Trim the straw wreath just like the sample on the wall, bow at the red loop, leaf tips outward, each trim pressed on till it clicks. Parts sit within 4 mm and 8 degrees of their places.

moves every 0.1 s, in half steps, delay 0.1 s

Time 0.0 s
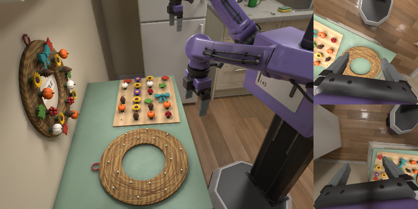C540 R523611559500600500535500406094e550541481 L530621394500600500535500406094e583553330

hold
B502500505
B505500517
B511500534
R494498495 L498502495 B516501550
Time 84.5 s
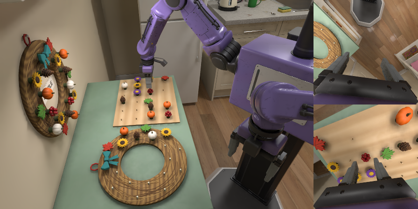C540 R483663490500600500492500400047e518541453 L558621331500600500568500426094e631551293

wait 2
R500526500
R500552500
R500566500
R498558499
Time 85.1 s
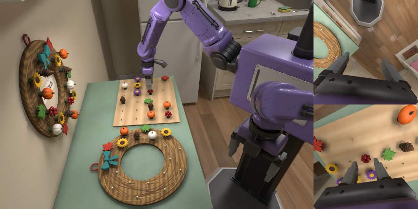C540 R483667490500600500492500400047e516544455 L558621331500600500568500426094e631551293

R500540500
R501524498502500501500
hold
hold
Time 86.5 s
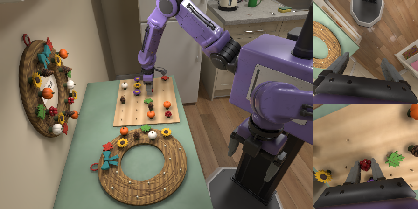C540 R483676490500600500492500400032e512549458 L557621331500600500568500426094e631551293

R500398470500494500500
R502404440500488500500
R500432405500480500500
R499466382499476497500
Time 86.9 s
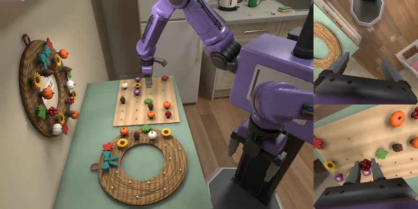C540 R483659484499600501497501400032e519539449 L558621331500600500568500426094e631551293

R500492367499474497500
R502500363498474499500
R507502361498474499500e527490431
R513500362498472499500e529492432
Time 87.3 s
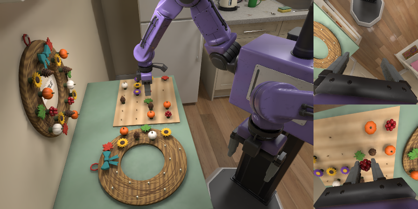C540 R482657460500600501513501401032e525534436 L557621331500600500568500426094e631551293

R520500364498472499500e533492434
R524502364498472499500
R532502366498474499500
R537502368498474499500
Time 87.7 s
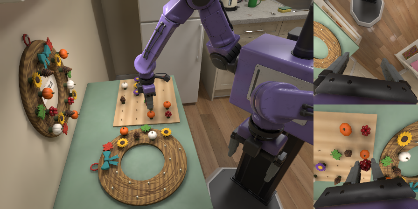C540 R485657436500600501530501405032e531533423 L558621331500600500568500426094e631551293

R544504369497474501500
R548506369498472499500
R553510372498472499500
R555510378498474499500e543508453
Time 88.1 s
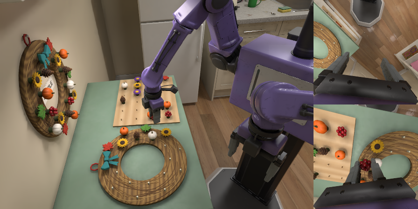C540 R493657412500600501545501411032e539533413 L558621331500600500568500426094e631551293

R551508394496478498500e539508460
R543506414496482498500e532508469
R528502447498488499500e517504484
R514502473498494499500e507502495
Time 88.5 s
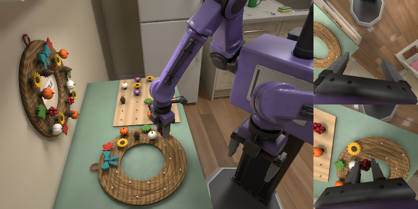C540 R501659394500600501557501418032e547534404 L558621331500600500568500426094e631551293

hold
hold
hold
hold
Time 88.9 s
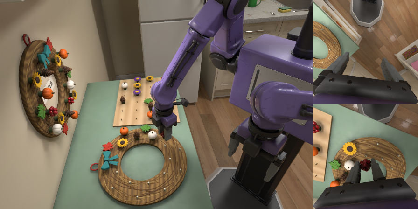C540 R502659392500600500558500418032e547534404 L557621331500600500568500426094e631552293

hold
R498534499
R498564499
R498574499
R498558499499500502500
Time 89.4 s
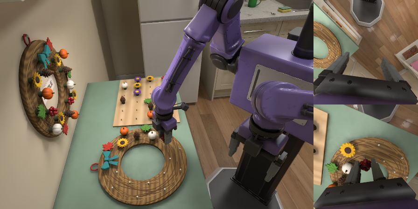C540 R502666392500600500558500418032e543537402 L558621331500600500568500426094e631552293

R500540500
R502530501
R502526501
R498516499
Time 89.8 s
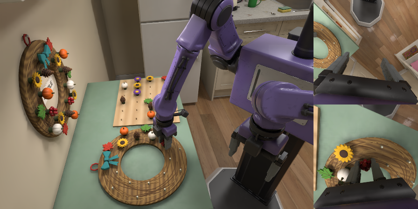C540 R502673392499600500558501418032e536541400 L558621331500600500568500426094e631552293

R500510500
hold
hold
hold
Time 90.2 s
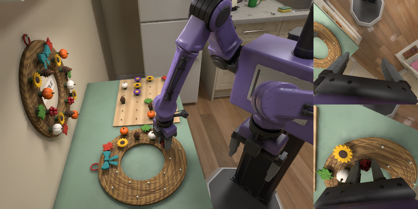C540 R502673392499600500558500418032e535542400 L558621331500600500568500426094e631552293

R500502500
R500496500
hold
R500494500
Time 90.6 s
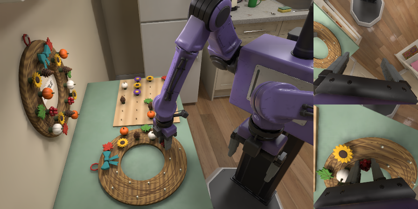C540 R502673392499600500558500418032e535541400 L557621331500600500568500426094e631552293

hold
hold
hold
hold
R500500500
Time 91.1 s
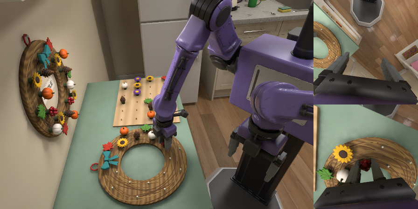C540 R502673392499600500558500418032e536541400 L557621331500600500568500426094e631552293

R500502500500500500515
hold
R500502500
hold
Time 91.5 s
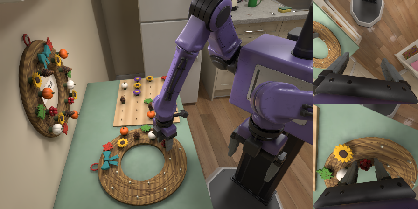C540 R502673392499600500558501418047e535541400 L558621331500600500568500426094e631552293

hold
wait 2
R500492500e498492499 L500492500e501488503
R500478500e498478499 L500478500e501474503
R500460500e500462500 L500460500e501458503
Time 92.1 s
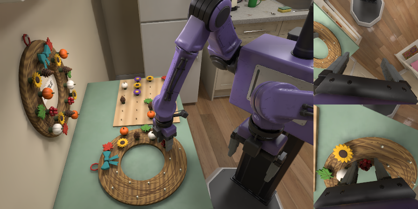C540 R502673392499600500558500418047e535541400 L558621331500600500568500426094e631551293

R502446501e506450501 L502446501e502450501
R502438501e510444503 L502438501e504446502
R502442501e506446501 L500442500e502448501
R500446500e502448501 L500446500e500450500
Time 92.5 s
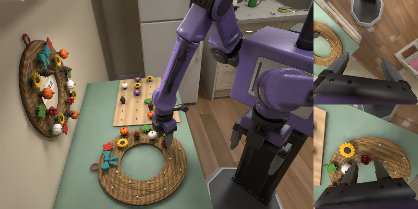C540 R502664392499600500558500418047e536533401 L558612331500600500568500426094e631543293

R498452499e498452499 L498452499e500450500
R498452499e498452499 L498452499e500450500
R500452500e498452499 L500452500e500450500
R500450500e500450500 L502450501e500450500
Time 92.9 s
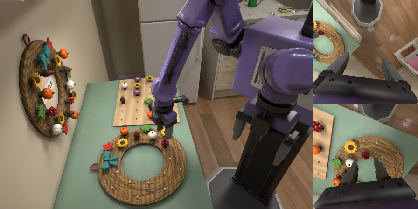C540 R502654392499600500558500418047e537523401 L557603331500600500568500426094e631534293

R500456500e495454497 L502456501e498452499
R500468500e488464496 L500468500e496460498
Re490480497
hold
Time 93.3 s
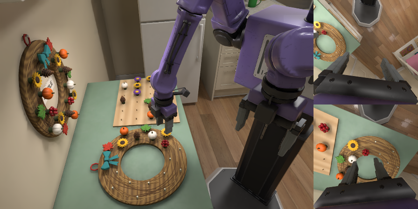C540 R502646392499600500558500418047e536515400 L558594331500600500568500426094e631525293

hold
hold
hold
R487506543500506500505
